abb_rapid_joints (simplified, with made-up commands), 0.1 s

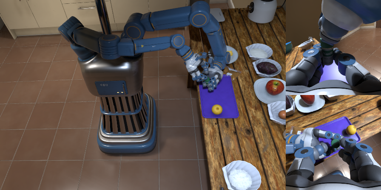R joints -43 94 63 66 -113 54 151, 269 513 148, 32 63 -71, 87 -49 -3, 25, tips 0 -24 116, 15 23 117, -15 23 117. L joints 79 49 -6 89 -111 -98 94, 281 531 89, 86 -51 -2, -49 -83 -28, 6, tips 0 4 116, 12 -26 125, -16 -24 124. Torso joints 107. Camera 1139 318 1035, -64 -9 -76, -4 100 -9
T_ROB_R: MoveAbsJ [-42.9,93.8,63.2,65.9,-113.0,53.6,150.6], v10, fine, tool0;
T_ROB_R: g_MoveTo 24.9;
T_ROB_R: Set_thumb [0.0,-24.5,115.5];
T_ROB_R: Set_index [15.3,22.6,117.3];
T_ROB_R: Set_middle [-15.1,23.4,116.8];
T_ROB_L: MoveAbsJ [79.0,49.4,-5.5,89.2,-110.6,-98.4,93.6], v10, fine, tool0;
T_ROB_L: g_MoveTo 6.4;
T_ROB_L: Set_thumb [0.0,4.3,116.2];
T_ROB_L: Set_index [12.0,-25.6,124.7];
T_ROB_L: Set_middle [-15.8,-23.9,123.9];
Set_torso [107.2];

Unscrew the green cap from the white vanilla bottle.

T_ROB_R: MoveAbsJ [-45.9,94.8,66.9,57.5,-103.6,60.4,154.5], v400, fine, tool0;
T_ROB_R: g_MoveTo 26.3;
T_ROB_R: Set_thumb [0.0,-24.8,115.6];
T_ROB_R: Set_index [15.3,23.0,117.6];
T_ROB_R: Set_middle [-15.1,23.9,116.7];
T_ROB_L: MoveAbsJ [80.1,48.0,-4.7,94.8,-107.5,-96.3,86.5], v300, fine, tool0;
T_ROB_L: g_MoveTo 0.0;
T_ROB_L: Set_thumb [0.0,-27.2,81.0];
T_ROB_L: Set_index [8.2,-3.7,117.0];
T_ROB_L: Set_middle [-6.5,11.7,104.0];
